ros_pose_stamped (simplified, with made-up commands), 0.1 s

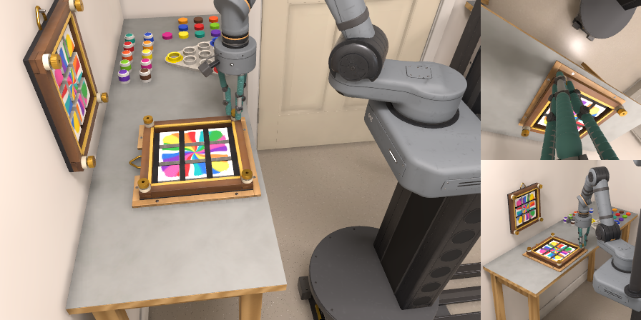R 451 -197 54, 0 0 -100, -96 27 0, 22. Camera 544 667 700, -9 -72 -69, -99 12 0
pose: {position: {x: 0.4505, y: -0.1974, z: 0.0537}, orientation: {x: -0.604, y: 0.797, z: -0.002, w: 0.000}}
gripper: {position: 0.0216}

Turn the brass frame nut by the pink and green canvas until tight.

pose: {position: {x: 0.4508, y: -0.1965, z: 0.0538}, orientation: {x: -0.386, y: 0.923, z: -0.002, w: 0.000}}
gripper: {position: 0.0129}
